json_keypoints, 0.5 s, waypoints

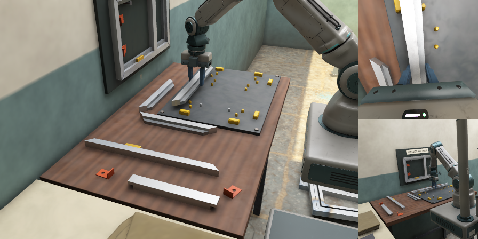R 604 -172 41, -1 0 -100, -100 3 1, 36. Camera 221 1032 588, 31 -81 -50, -94 -35 -1
{"arm": {"points": [604.6, -171.7, 161.2, 631.6, -172.8, 41.0, 576.0, -171.3, 41.4]}}

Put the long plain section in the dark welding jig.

{"arm": {"points": [604.6, -171.6, 146.6, 614.1, -172.2, 26.5, 594.0, -171.8, 26.7]}}
